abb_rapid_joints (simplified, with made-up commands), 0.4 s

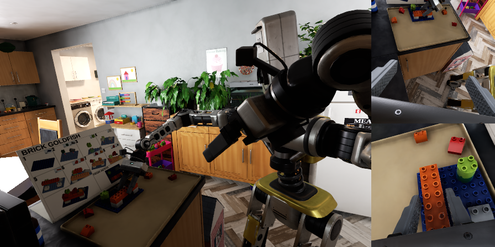R joints 84 71 -98 88 -72 32 -27, 568 -351 961, 62 39 -68, 53 -85 0, 40. L joints 102 48 -60 79 -51 96 -38, 457 172 1282, 1 -74 -68, -100 -5 3, 110. Torso joints 436. Base. Camera 703 417 1413, -49 -84 -25, -85 52 -7
T_ROB_R: MoveAbsJ [83.6,70.6,-97.7,87.9,-71.5,31.8,-27.2], v10, fine, tool0;
T_ROB_R: g_MoveTo 40.3;
T_ROB_L: MoveAbsJ [101.7,47.7,-60.4,78.6,-51.3,95.9,-37.8], v10, fine, tool0;
T_ROB_L: g_MoveTo 110.0;
Set_torso [435.6];
Set_base [0.0,0.0,0.0];

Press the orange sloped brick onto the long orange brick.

T_ROB_R: MoveAbsJ [83.5,70.8,-97.4,88.0,-71.0,31.8,-27.5], v10, fine, tool0;
T_ROB_R: g_MoveTo 45.2;
Set_base [-0.2,-0.1,0.0];
